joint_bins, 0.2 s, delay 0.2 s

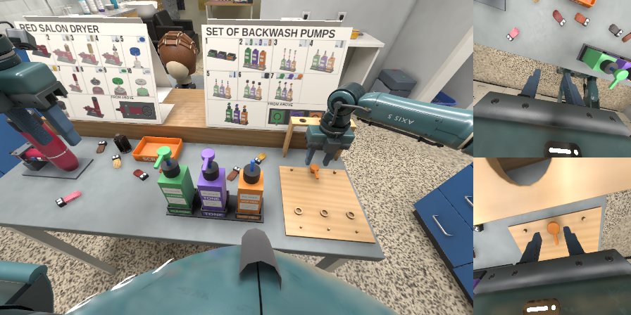R joints 86 41 -93 89 -93 85 -133, 512 -208 54, 0 0 -100, 1 -100 0, 44. L joints 107 79 -77 120 -72 113 -132, 331 351 257, 1 0 -100, 6 -100 0, 44. Torso joints 344. Base. Head 5 46. Camera 110 7 465, 69 6 -72, 9 -100 0

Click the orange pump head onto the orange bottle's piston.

128 128 128 128 128 128 128 102 128 128 128 128 128 128 128 102 128 128 128 128 128 128
